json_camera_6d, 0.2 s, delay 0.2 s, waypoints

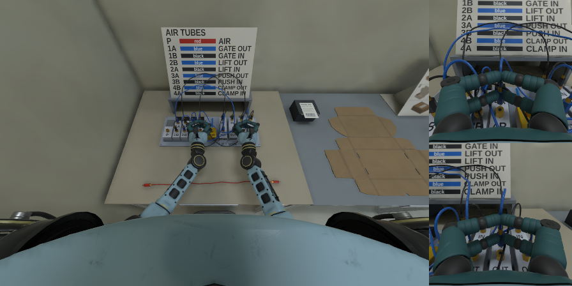R 150 -107 706, 0 -87 50, 100 0 0, 0, tips 19 -6 108, 19 6 108, -19 9 110, -19 -9 110. L -74 -108 706, 0 -87 49, 100 0 0, 0, tips 19 7 109, 19 -6 109, -19 -10 110, -19 10 109. Base. Head 0 60. Camera 681, 0 -50 -87
{"right": {"position": [0.150, -0.107, 0.706], "rotation": [-0.004, -0.497, -0.868, 1.000, -0.003, -0.004], "gripper": 0.000, "thumb": [0.019, -0.006, 0.108], "index": [0.019, 0.006, 0.108], "middle": [-0.019, 0.009, 0.110], "ring": [-0.019, -0.009, 0.110]}, "left": {"position": [-0.074, -0.108, 0.706], "rotation": [0.001, -0.495, -0.869, 1.000, 0.002, 0.000], "gripper": 0.000, "thumb": [0.019, 0.007, 0.109], "index": [0.019, -0.006, 0.109], "middle": [-0.019, -0.010, 0.110], "ring": [-0.019, 0.010, 0.109]}, "base": [0.000, 0.000, 0.000], "head": [0.001, 1.051]}

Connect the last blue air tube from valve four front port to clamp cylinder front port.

{"right": {"position": [0.150, -0.097, 0.719], "rotation": [-0.006, -0.497, -0.868, 1.000, -0.009, -0.002], "gripper": 0.000, "thumb": [0.019, 0.004, 0.099], "index": [0.019, -0.010, 0.093], "middle": [-0.019, -0.010, 0.093], "ring": [-0.019, 0.010, 0.093]}, "left": {"position": [-0.074, -0.099, 0.717], "rotation": [0.000, -0.496, -0.868, 1.000, 0.005, -0.003], "gripper": 0.000, "thumb": [0.019, 0.005, 0.108], "index": [0.019, -0.003, 0.107], "middle": [-0.019, -0.004, 0.106], "ring": [-0.019, 0.005, 0.107]}, "base": [-0.001, 0.000, 0.000], "head": [-0.002, 1.051]}
